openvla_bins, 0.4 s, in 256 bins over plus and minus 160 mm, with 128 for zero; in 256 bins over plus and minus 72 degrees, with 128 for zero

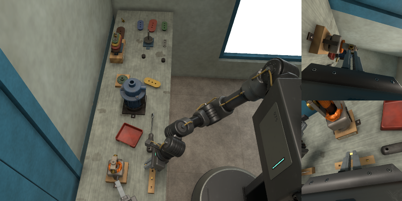R -18 303 1217, -55 54 64, 9 -72 69, 8. L -140 359 1114, -44 -75 49, -2 -54 -84, 8. Base. Camera 1265, -1 -55 -84

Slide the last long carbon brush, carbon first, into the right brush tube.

99 102 135 88 119 133 0 128 128 128 128 128 128 1 128 128 128
